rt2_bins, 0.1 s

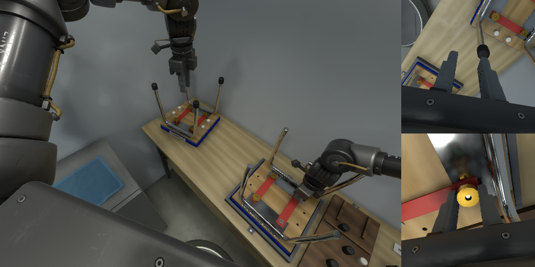R 483 -292 72, 2 -9 -100, 82 -56 6, 27. L 601 250 410, 0 -1 -100, 100 -2 0, 29. Base. Camera 123 25 753, 61 21 -76, 32 -95 0

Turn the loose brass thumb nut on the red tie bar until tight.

0 128 128 128 130 125 89 205 128 128 128 128 128 128 187 128 128 128
